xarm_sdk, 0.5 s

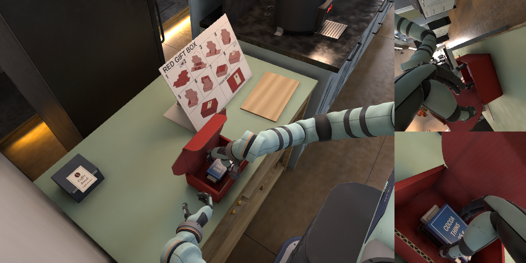R 518 3 44, 0 0 -100, 100 0 0, 62, tips 13 2 105, 18 77 105, 3 76 105. L 490 178 113, 79 -38 -48, 44 90 1, 35, tips 12 -16 104, 18 -63 105, 3 -63 106. Base. Camera 237 406 853, 42 -47 -78, -80 -60 -7
right.set_servo_cartesian([518.2, 2.6, 44.2, -179.8, 0.1, 90.0])
right.set_gripper_position(649)
right.move_thumb(13.0, 2.3, 104.6)
right.move_index(17.9, 76.5, 105.4)
right.move_middle(3.4, 76.5, 105.1)
left.set_servo_cartesian([489.8, 178.0, 113.5, 179.2, 61.1, 153.5])
left.set_gripper_position(366)
left.move_thumb(12.4, -15.6, 104.2)
left.move_index(17.9, -62.9, 105.3)
left.move_middle(3.4, -62.9, 105.5)
base.move(0.0, 0.0, 0.0)

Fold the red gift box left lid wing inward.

right.set_servo_cartesian([508.8, -11.7, 83.5, -179.8, 0.0, 90.0])
right.set_gripper_position(672)
right.move_thumb(13.1, 1.2, 104.6)
right.move_index(17.8, 77.5, 105.4)
right.move_middle(3.5, 77.6, 105.1)
left.set_servo_cartesian([489.8, 177.9, 113.5, 179.0, 61.1, 153.3])
left.set_gripper_position(368)
left.move_thumb(12.4, -15.4, 104.4)
left.move_index(17.9, -63.2, 105.8)
left.move_middle(3.4, -63.1, 105.5)
